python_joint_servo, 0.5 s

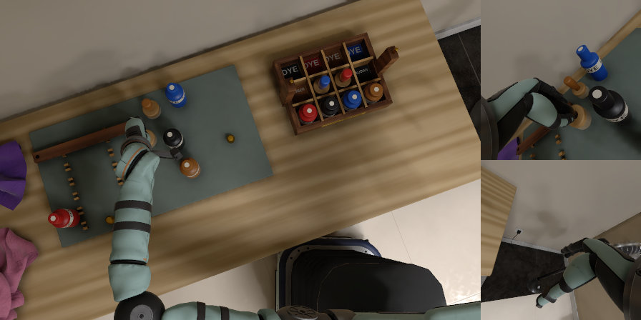R joints 126 121 -97 130 -124 89 -152, 418 -404 1052, 0 0 -100, 96 -30 0, 81, tips 13 -10 103, 18 89 104, 3 90 105. L joints 25 104 -27 89 97 -50 48, 504 590 915, 1 0 -100, -91 -41 -1, 20, tips 13 -23 104, 17 -55 105, 3 -56 105. Torso joints 182. Base. Camera 315 356 1978, 12 0 -99, 1 -100 0
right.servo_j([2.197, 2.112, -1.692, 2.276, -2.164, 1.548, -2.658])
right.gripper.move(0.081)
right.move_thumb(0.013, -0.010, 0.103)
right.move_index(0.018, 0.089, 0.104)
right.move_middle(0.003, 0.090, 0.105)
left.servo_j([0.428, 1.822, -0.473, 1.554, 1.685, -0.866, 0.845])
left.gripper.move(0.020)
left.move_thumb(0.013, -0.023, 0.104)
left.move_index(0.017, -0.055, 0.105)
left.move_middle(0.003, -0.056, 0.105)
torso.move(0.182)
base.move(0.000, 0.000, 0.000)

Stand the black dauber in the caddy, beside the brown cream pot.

left.servo_j([0.448, 1.866, -0.454, 1.549, 1.766, -0.912, 0.819])
left.gripper.move(0.005)
left.move_thumb(0.013, -0.028, 0.103)
left.move_index(0.018, -0.052, 0.105)
left.move_middle(0.004, -0.054, 0.104)
